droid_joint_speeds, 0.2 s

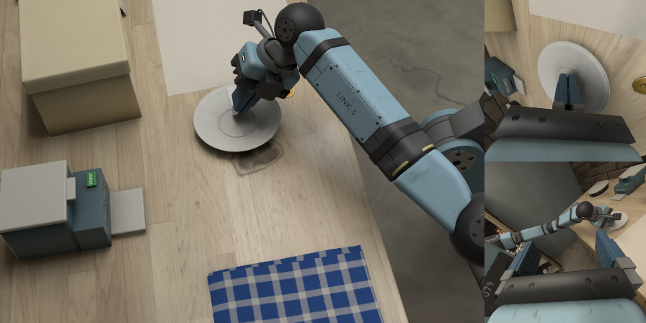R joints 21 33 1 134 -86 64 4, 458 -214 280, 35 94 -7, 85 -34 -40, 94. L joints 58 12 -63 88 27 -88 -31, 696 18 42, 57 -1 -82, -82 0 -57, 1. Torso joints 289. Camera 750 793 915, -3 -60 -80, -99 15 -7

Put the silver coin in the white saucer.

[0.00, 0.00, 0.00, 0.00, 0.00, 0.00, 0.00, 0.00, -0.04, 0.02, -0.01, -0.01, -0.02, 0.05, 0.00, 1.00, 0.000]
